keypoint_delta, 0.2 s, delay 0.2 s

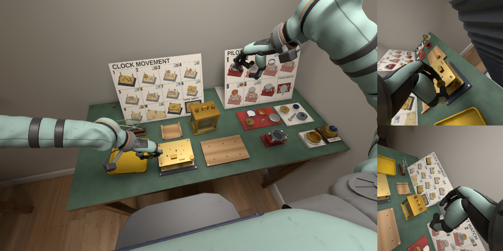R 169 281 386, 0 100 0, -67 0 74, 12, tips 14 22 90, 14 56 92, 6 36 62. L -134 528 232, -1 100 0, -97 -1 -25, 6, tips 14 -25 90, 15 -51 92, 5 -38 53. Base. Head -12 53. Camera 653, 0 81 58, 100 0 0

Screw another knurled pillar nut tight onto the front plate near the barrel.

R500500500t500500500i500500500m500500500 L531518493507499502496499497t501494497i501505497m500500501 B500500500
